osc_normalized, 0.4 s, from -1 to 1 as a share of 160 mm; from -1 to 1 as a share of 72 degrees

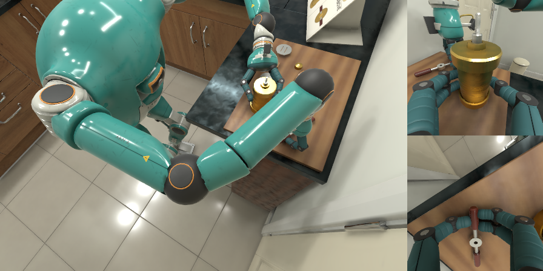R 590 -41 831, 1 1 -100, -81 59 0, 8, tips 0 -14 129, 12 11 130, -12 11 130. L 492 51 878, 25 -91 -33, -96 -26 -1, 48, tips 0 32 145, 12 -33 146, -12 -33 146. Base. Camera 519 -351 1407, -25 38 -89, 93 36 -11

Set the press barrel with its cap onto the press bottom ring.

[0.000, 0.000, 0.000, 0.000, 0.000, 0.000, 1.00, 0.000, -0.029, 0.012, 0.000, 0.024, 0.011, 0.000, 0.026, 0.020, 0.000, -0.007, -0.030, 0.000, 0.000, 0.000, 0.48, 0.000, 0.088, 0.044, 0.000, -0.075, 0.031, 0.000, -0.071, 0.031, 0.000, 0.000, 0.000]
